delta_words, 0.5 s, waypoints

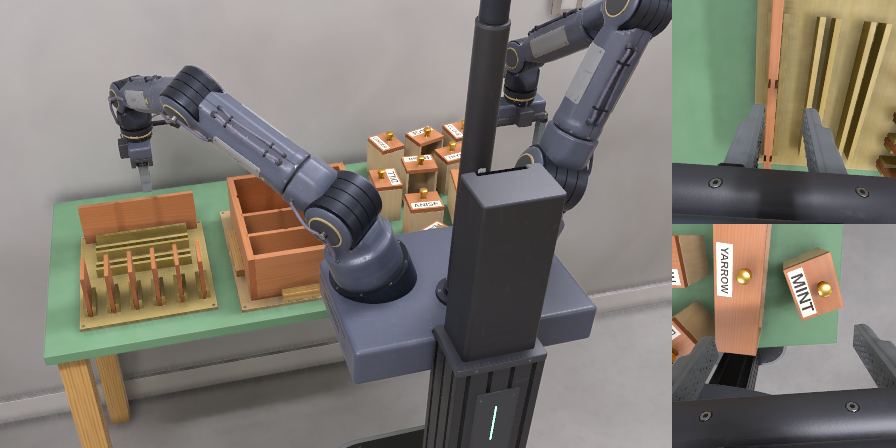R 390 902 1510, 0 100 0, 96 0 27, 110. L -432 992 1508, 1 100 0, 24 0 -97, 30. Base. Camera 1147, 0 59 81, 100 0 0

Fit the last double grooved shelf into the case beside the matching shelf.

R right 0 L left 33 down 13 away 4 tipaway 0 B500500500
